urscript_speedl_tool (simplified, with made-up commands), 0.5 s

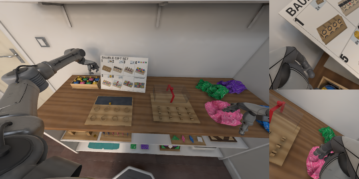R 490 415 229, 0 100 0, 24 0 97, 104, tips 9 -10 133, 25 112 135, 6 113 135, -11 113 131. L -377 452 735, 1 100 1, -57 1 -82, 13, tips 16 -30 122, 18 -72 123, 7 -48 77, -11 -44 69. Base. Head 14 42. Camera 1374, 0 67 74, 100 0 0

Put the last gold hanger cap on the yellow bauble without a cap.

right: speedl(in_tool([0.000, 0.000, 0.000, 0.00, 0.00, 0.00]), a=5)
right: rq_move(0)
right: set_thumb([0.000, 0.000, 0.000])
right: set_index([0.000, 0.000, 0.000])
right: set_middle([0.000, 0.000, 0.000])
right: set_ring([0.000, 0.000, 0.000])
left: speedl(in_tool([0.175, 0.109, -0.052, -0.01, 0.01, 0.41]), a=5)
left: rq_move(217)
left: set_thumb([0.001, 0.002, 0.000])
left: set_index([0.000, 0.000, 0.000])
left: set_middle([0.000, 0.000, 0.000])
left: set_ring([0.000, 0.000, 0.000])
set_base([0.000, 0.000, 0.000])
set_head([0.00, 0.00])
